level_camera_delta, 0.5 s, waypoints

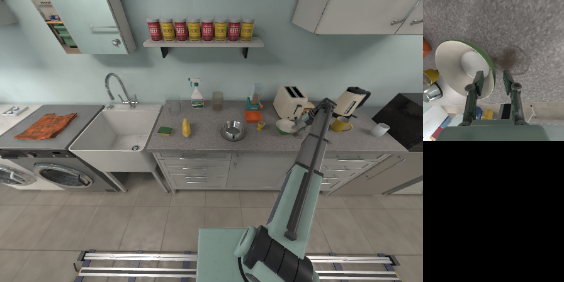R 615 696 747, -29 95 14, 85 32 -42, 40. Base. Head 0 48. Camera 761, 0 74 67, 100 0 0

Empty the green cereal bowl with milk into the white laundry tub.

R500500500500500500460
